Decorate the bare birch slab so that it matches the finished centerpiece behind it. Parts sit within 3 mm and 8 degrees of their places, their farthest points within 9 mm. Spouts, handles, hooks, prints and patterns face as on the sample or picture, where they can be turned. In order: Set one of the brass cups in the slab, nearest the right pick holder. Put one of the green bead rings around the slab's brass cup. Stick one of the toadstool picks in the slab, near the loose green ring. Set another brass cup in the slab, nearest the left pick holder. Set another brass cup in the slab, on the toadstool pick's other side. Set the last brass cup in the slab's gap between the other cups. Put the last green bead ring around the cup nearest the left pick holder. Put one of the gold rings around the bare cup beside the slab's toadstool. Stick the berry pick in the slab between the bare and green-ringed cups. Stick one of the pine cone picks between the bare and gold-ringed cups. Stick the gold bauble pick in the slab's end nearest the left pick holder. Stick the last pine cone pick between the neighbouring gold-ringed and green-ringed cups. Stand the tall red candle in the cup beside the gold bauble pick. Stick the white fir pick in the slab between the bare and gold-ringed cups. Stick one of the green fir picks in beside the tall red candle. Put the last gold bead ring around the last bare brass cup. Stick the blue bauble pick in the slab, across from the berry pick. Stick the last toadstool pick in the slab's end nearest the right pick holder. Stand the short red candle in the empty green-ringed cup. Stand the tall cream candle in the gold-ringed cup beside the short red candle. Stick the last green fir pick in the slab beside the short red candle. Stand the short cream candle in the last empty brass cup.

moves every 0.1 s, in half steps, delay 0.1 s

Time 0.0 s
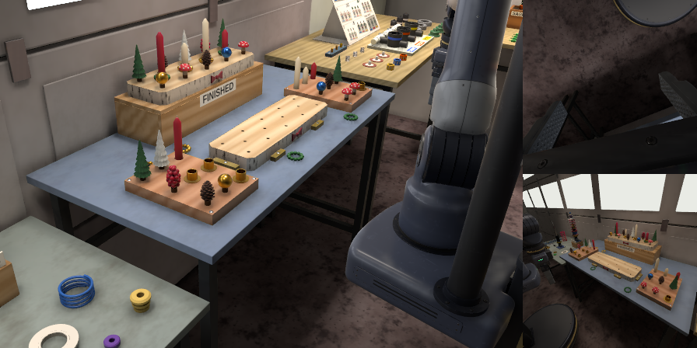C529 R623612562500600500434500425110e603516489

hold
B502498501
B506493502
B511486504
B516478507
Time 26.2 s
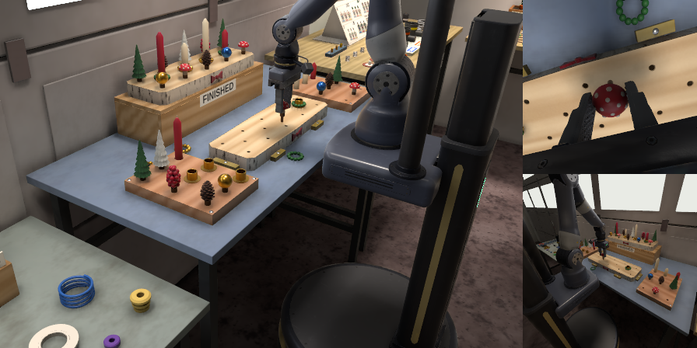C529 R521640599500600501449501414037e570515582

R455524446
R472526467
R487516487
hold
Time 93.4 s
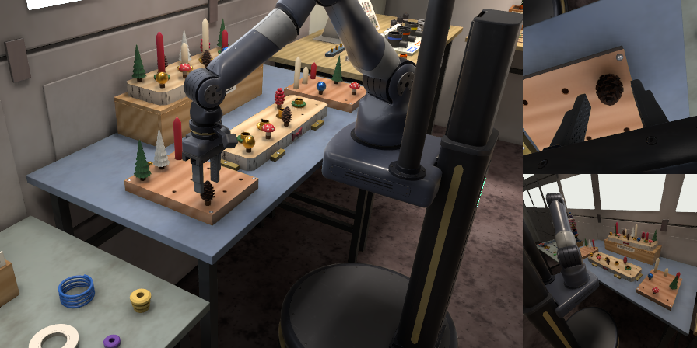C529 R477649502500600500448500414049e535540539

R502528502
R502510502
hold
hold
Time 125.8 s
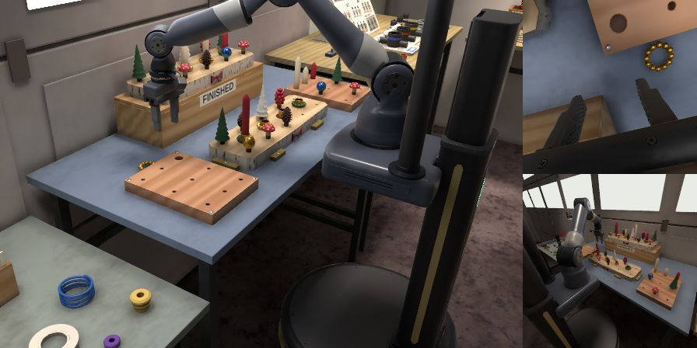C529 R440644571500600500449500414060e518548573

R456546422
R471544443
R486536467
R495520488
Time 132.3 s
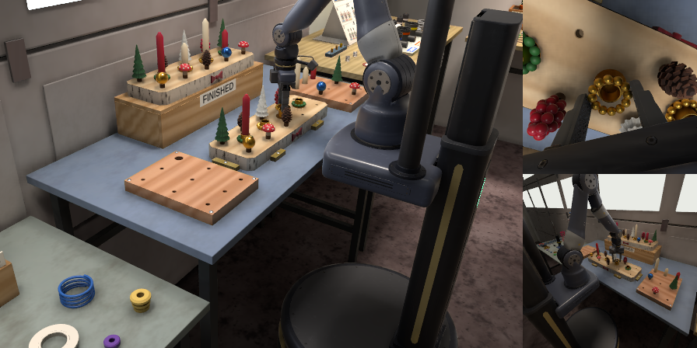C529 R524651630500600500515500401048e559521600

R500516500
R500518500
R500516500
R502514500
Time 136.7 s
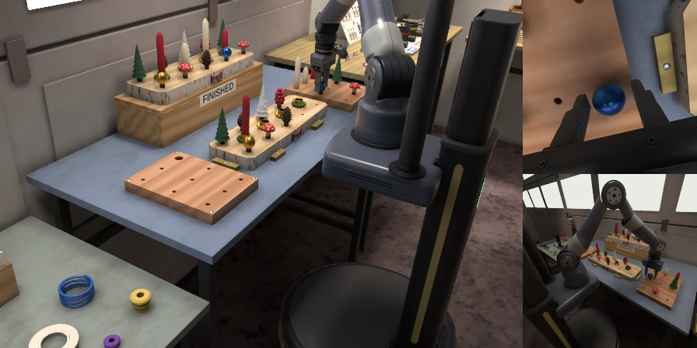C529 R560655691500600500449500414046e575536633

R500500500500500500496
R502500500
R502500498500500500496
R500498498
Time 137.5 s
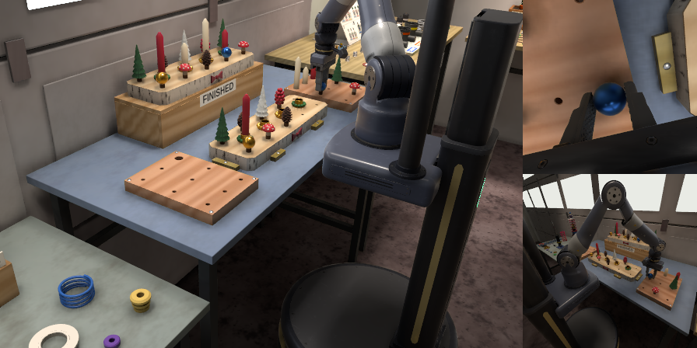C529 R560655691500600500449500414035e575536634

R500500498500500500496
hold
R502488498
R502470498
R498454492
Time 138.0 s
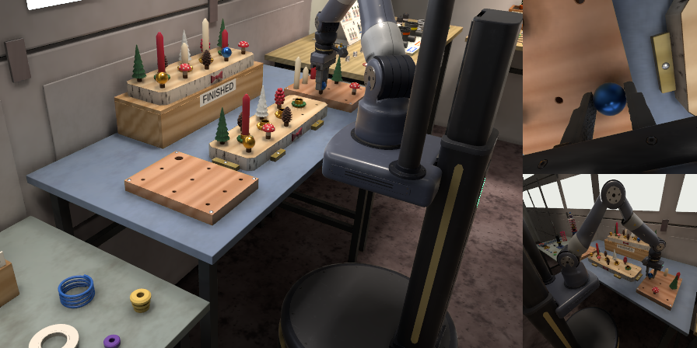C529 R561653691500600500449500414034e575536633

R493448482
R486452461
R475464437
R468474414
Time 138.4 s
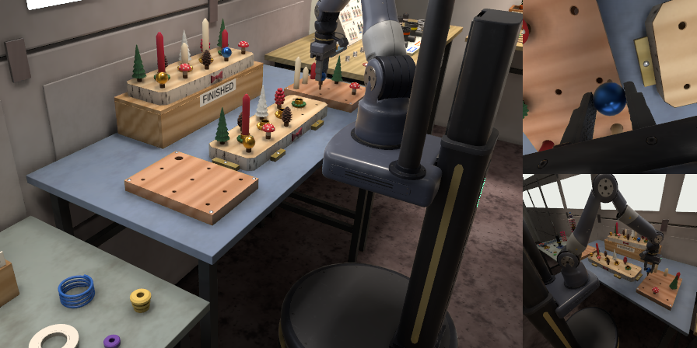C529 R558643685500600500449500414034e576530626

R466482406
R467488404
R465492402
R465494402500500502500
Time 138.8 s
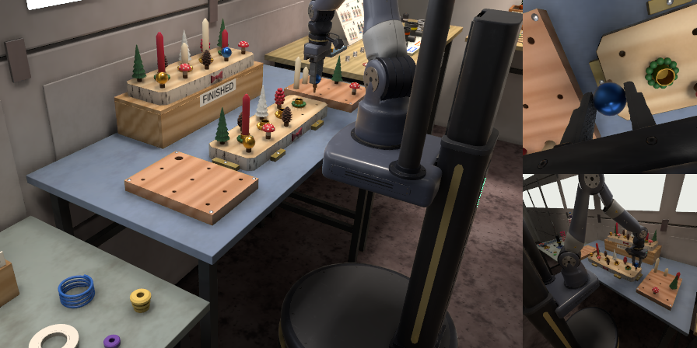C529 R551640665501600500449500414034e574522612

R465498404
R466504408
R468510414
R475518433
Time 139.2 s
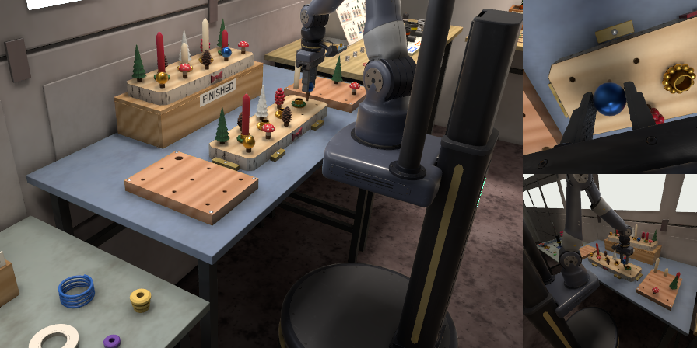C529 R543640642500600501449500414034e573517598

R484526457
R493524478
R498512492
R500504498
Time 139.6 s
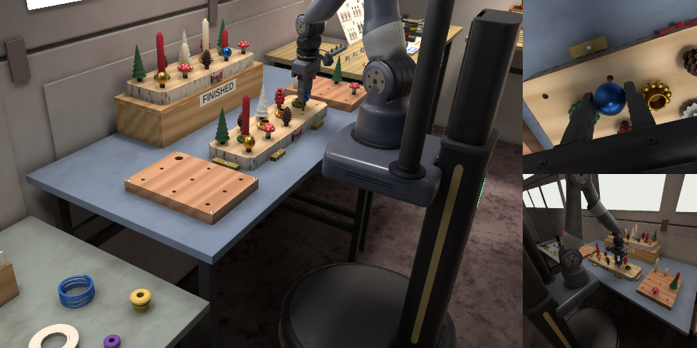C529 R541645636500600500449500414034e571517597

hold
hold
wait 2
R500500502
hold
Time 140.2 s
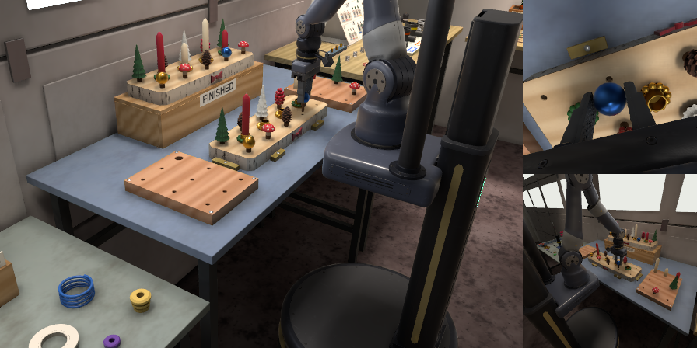C529 R541645636500600500449500414034e571517598

hold
R502498500
hold
R502502500
R500510500
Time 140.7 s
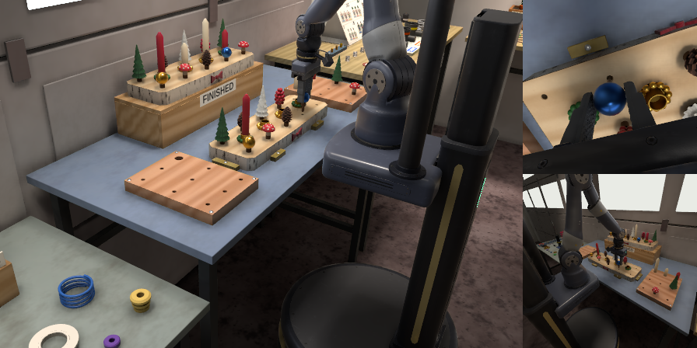C529 R541645636500600500449500414034e571517598

R500518500
R500522500
R502524500
R502522500
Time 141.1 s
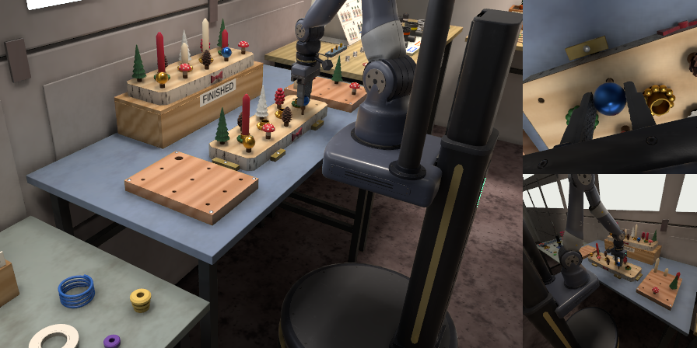C529 R540648636500600500449500414034e569519601

R500518500
R500510500
hold
R502500500
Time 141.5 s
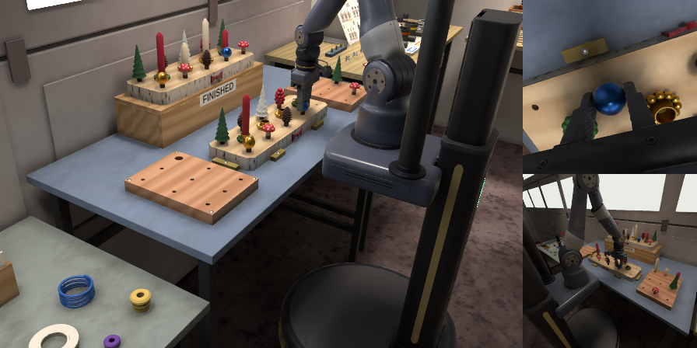C529 R541652636500600500449500414034e566520604

hold
R500500500500500500515
hold
hold
hold
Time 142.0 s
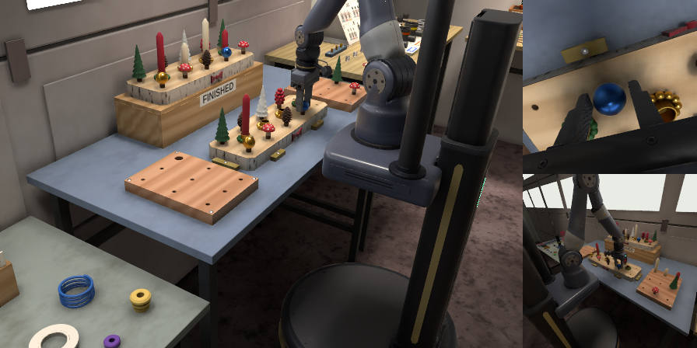C529 R540652636500600500449500414048e566520604

R502496500
R502476500
R504456502
R513452515
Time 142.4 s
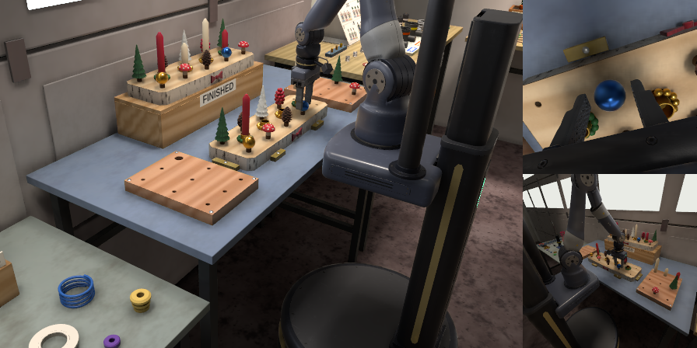C529 R541649636500600500449500414049e568520602

R529458529
R550472552
R563484569500500500503
R570492577
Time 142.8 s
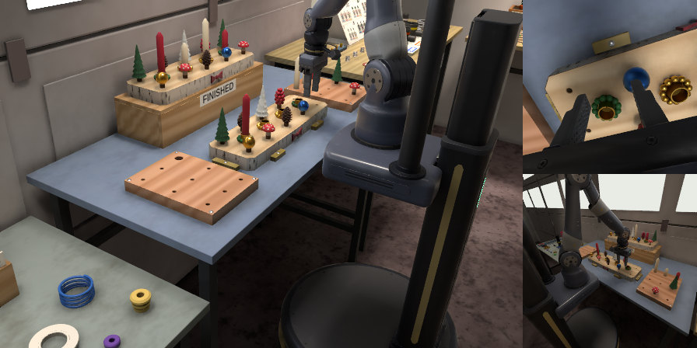C529 R548641645499600500449500414049e575517599

R572496580500500498500
R574500580
R572502580
R574504582
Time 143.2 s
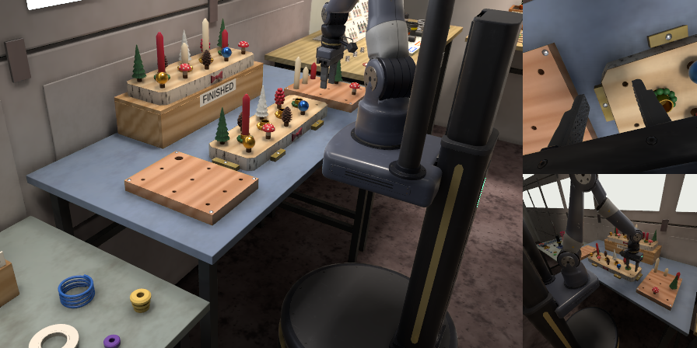C529 R564641662500600499449499414052e579519607

R572506580
R572508580
R572512578
R569518573
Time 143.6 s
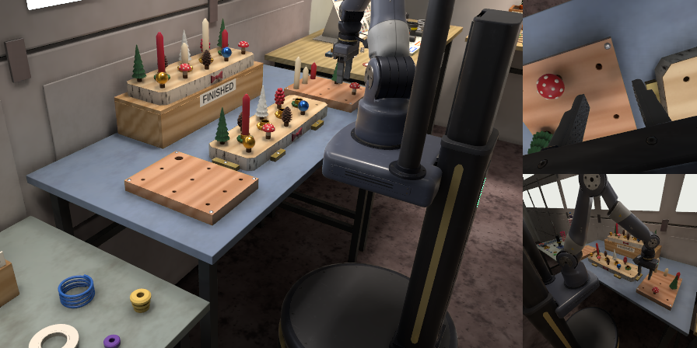C529 R579642679500600499449499414052e585524618

R563524569
R544534548
R527544529
R509544512
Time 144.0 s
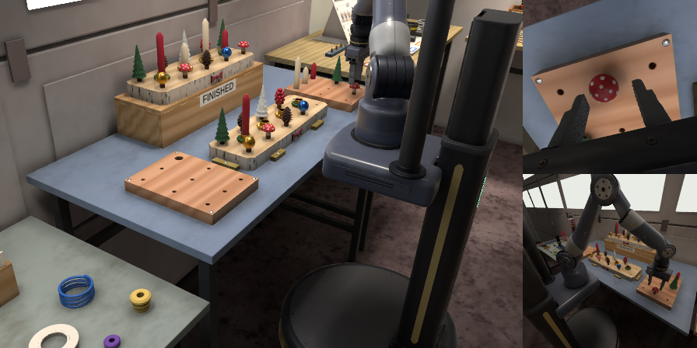C529 R591650693500600500449500414052e591533632

R502536502
R500520498
R500506498
hold
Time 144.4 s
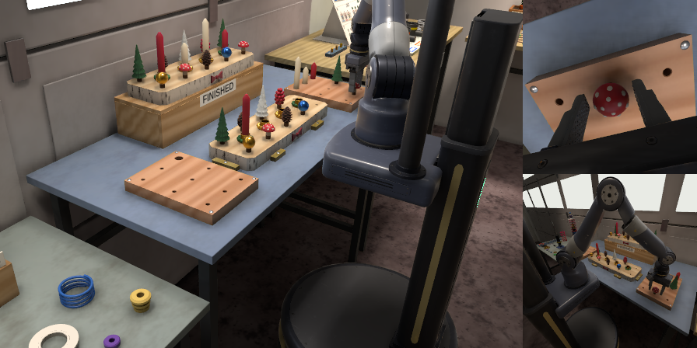C529 R591655693500600500449500414052e591536635

hold
hold
hold
R498498498
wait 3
R500498498500500500496
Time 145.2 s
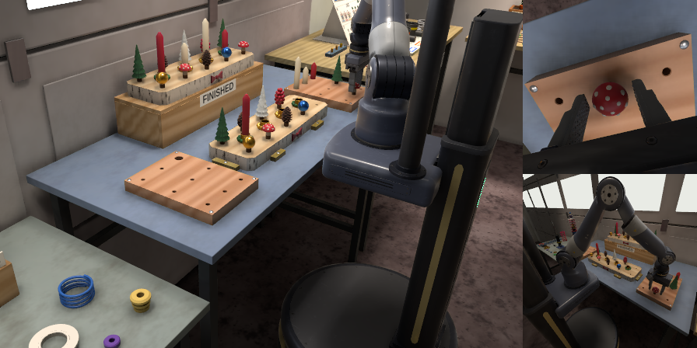C529 R591655693500600500449500414052e591536635

hold
R500500498500500500496
hold
R500500498500500500496
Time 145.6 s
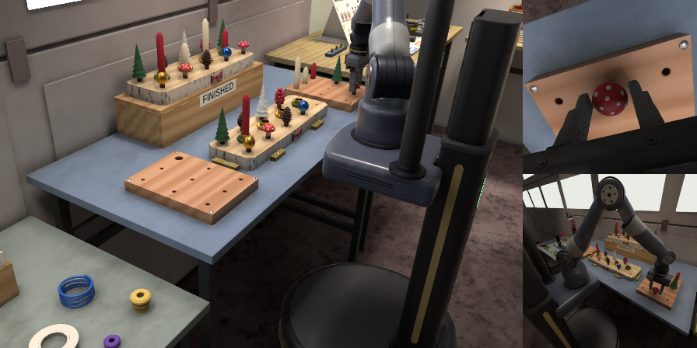C529 R591655693500600500449500414044e591535635

hold
R500498500500500500496
hold
R500498498500500500496
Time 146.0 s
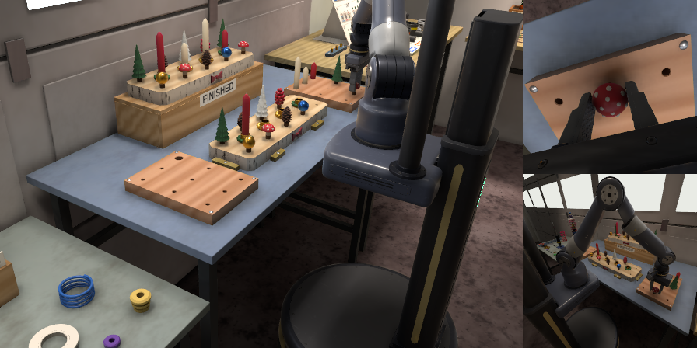C529 R591655693500600500449500414037e591536635

hold
hold
R500500500
R500488500502500500506
R500468498
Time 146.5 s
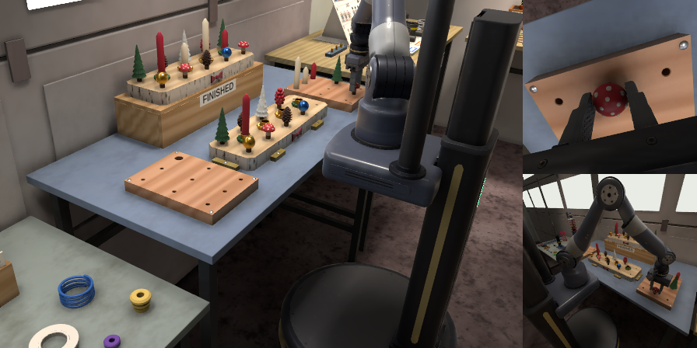C529 R591654693500600500449500414037e591535634

R494450492500500500500
R483446483
R465452468
R444464447
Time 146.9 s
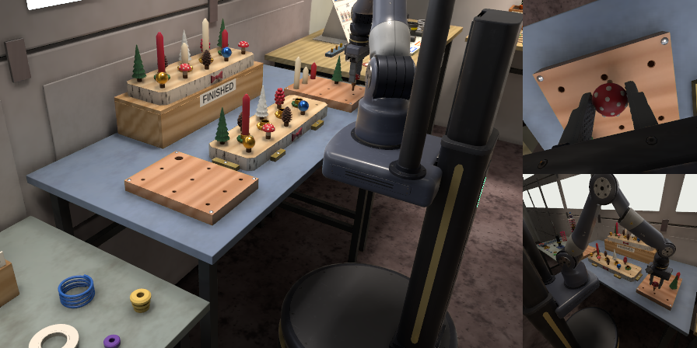C529 R589644691500600500449500414037e590531629

R429476433
R421484426
R419490426
R419494426
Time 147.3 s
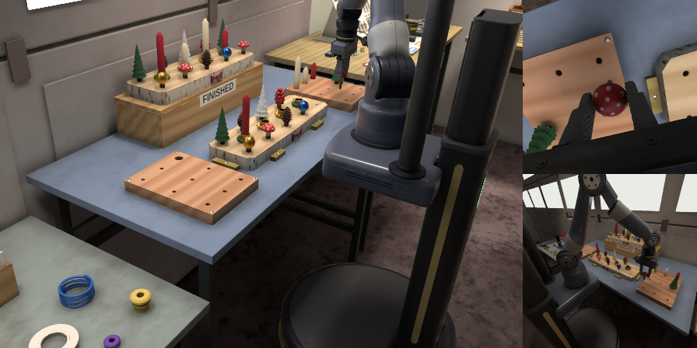C529 R571640674501600500449501414037e582522615

R423500430
R429510433
R443520445
R464528466
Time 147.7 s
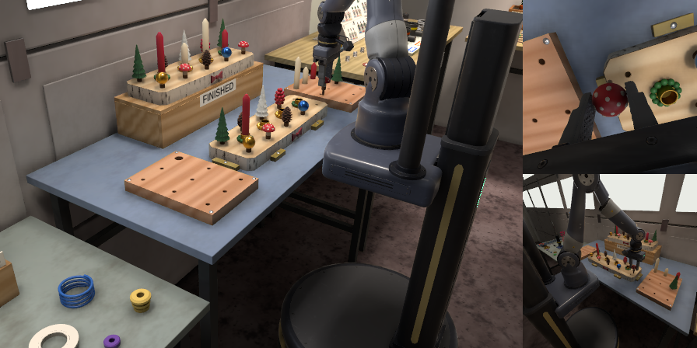C529 R556642660501600500449501414037e576520608

R483526485
R494512496
R500502498
hold
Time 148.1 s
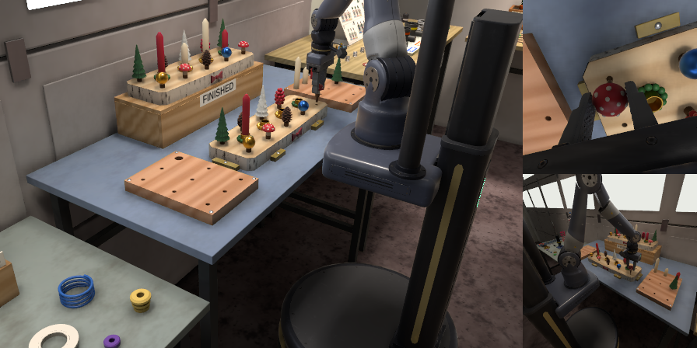C529 R554645658500600500449500414037e575521610

hold
hold
hold
R502500500
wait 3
R500508500
R500518500
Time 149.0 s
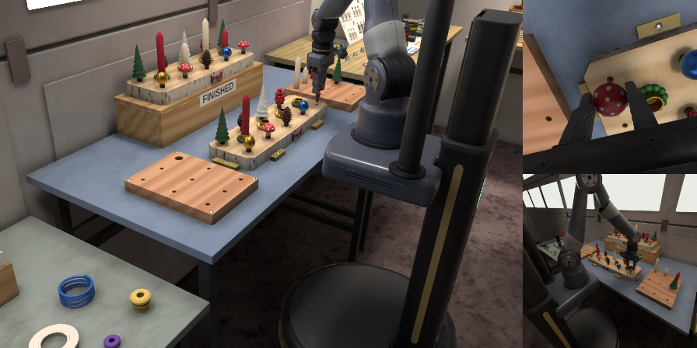C529 R554646658500600500449500414037e575521610

R502524500
R502524500
R500522500
R500518498
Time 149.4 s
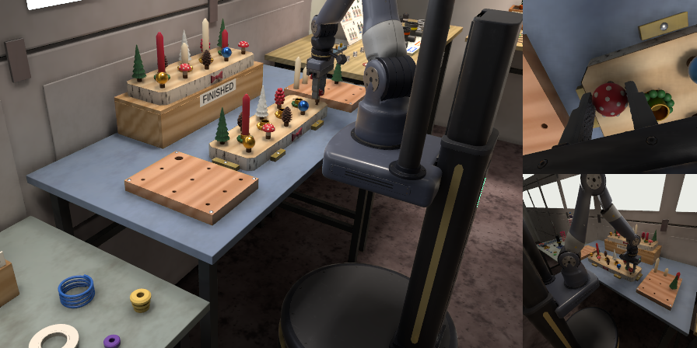C529 R554651659500600500449500414037e573523613

R500510498
hold
hold
R500500500500500500515
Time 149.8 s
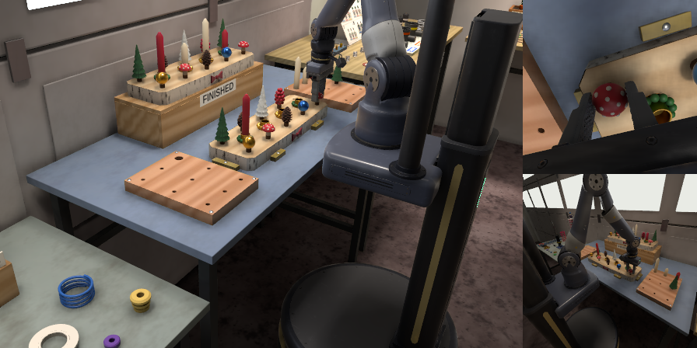C529 R554652658500600500449500414037e573524615

hold
hold
hold
R502486500
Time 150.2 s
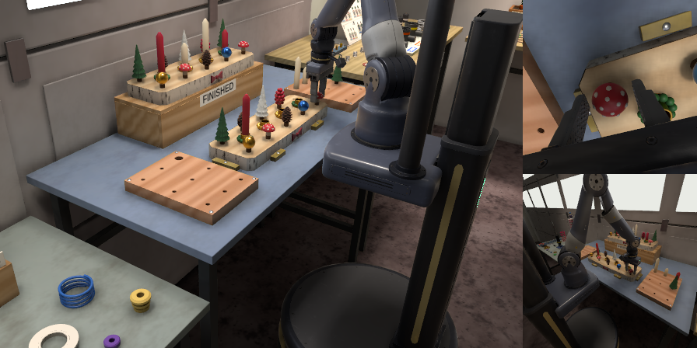C529 R554653658500600500449500414052e572524615

R502464500
R501450512
R502454534
R503466562
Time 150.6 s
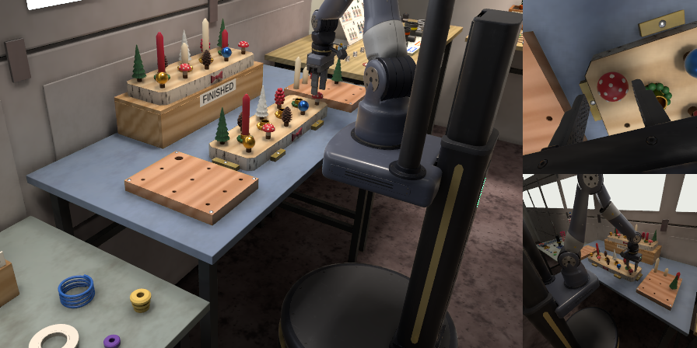C529 R554644662500600500449500414052e575521611

R504476588
R507484604500500500496
R507490608
R505492608
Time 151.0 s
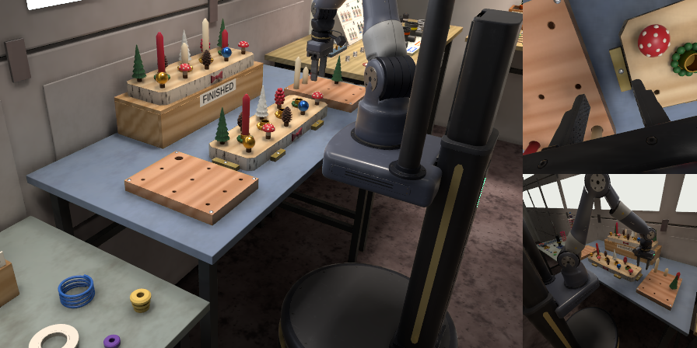C529 R555640680500600500449500414048e575525618

R505494608502500500496
R507496606
R507498608502500500496
R505498606
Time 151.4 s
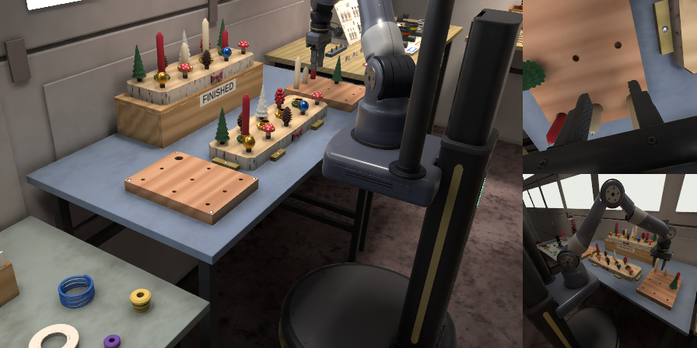C529 R556639704500600500449500414040e574535632

R505496608500500500496
R505500600
R506512592
R505528568
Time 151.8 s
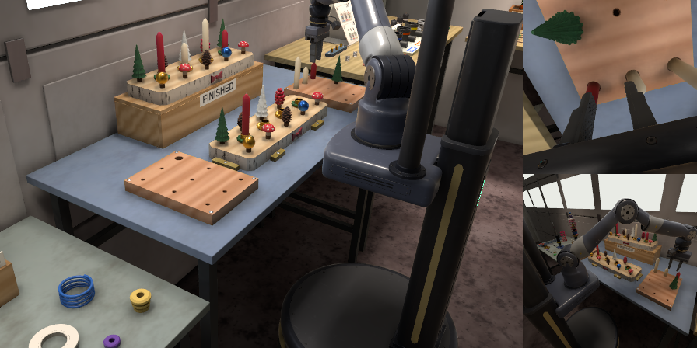C529 R557639726500600499449499414036e574551647

R502550538
R499556516
R500548504
R500528500
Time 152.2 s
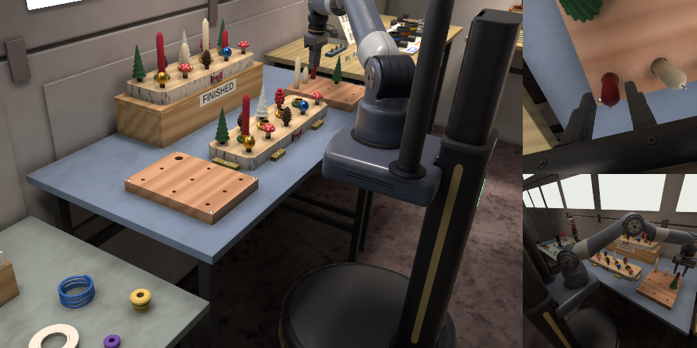C529 R557650734500600499449499414036e573565655

R500510498
hold
hold
hold
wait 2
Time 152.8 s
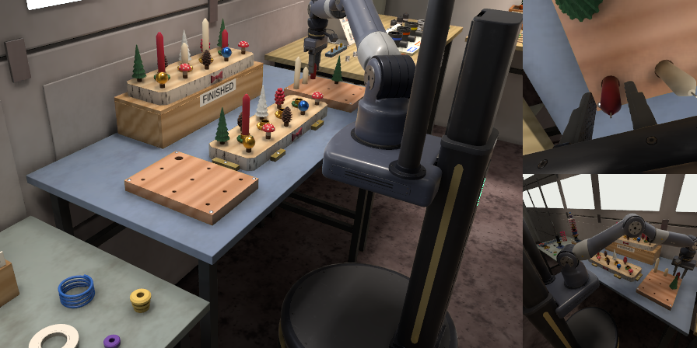C529 R557652734500600500449500414036e573567656

R500498496
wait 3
R500498498500500500464
hold
hold
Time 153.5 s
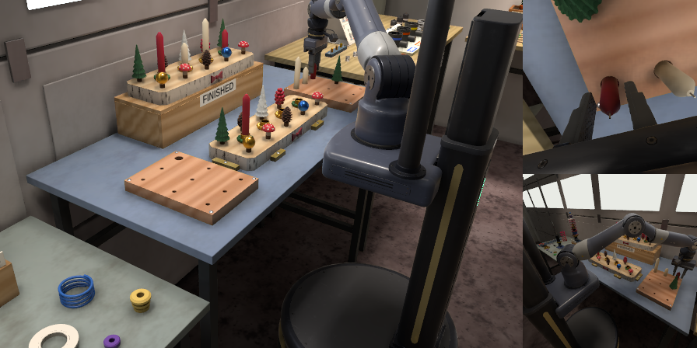C529 R557652734500600500449500414036e573567656

hold
hold
hold
R502486498
